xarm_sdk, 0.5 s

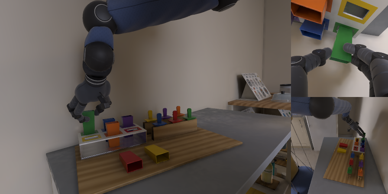R 861 278 140, 72 6 -69, -21 97 -13, 30, tips 0 -28 176, 15 17 175, -15 34 178. Camera 246 342 256, 89 -44 -11, -44 -90 -5
arm.set_servo_cartesian([860.7, 278.5, 139.6, -169.5, 45.3, -160.6])
arm.set_gripper_position(169)
arm.move_thumb(0.0, -27.5, 175.9)
arm.move_index(15.2, 16.6, 174.9)
arm.move_middle(-15.2, 33.7, 178.4)

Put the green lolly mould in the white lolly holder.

arm.set_servo_cartesian([860.0, 278.5, 103.8, -169.6, 45.1, -160.4])
arm.set_gripper_position(86)
arm.move_thumb(0.0, -17.4, 172.9)
arm.move_index(15.2, 16.7, 174.5)
arm.move_middle(-15.2, 16.6, 174.3)
